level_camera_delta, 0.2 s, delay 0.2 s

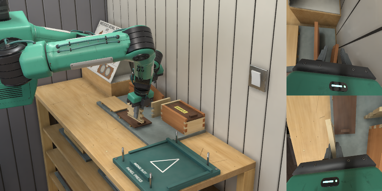R -43 755 1616, -15 96 21, 80 -1 61, 11. L 16 741 1996, -12 79 60, 94 -12 33, 43. Base. Camera 861, -1 38 93, 100 2 0

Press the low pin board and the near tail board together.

R476500487500536501489 L500500500 B500500500
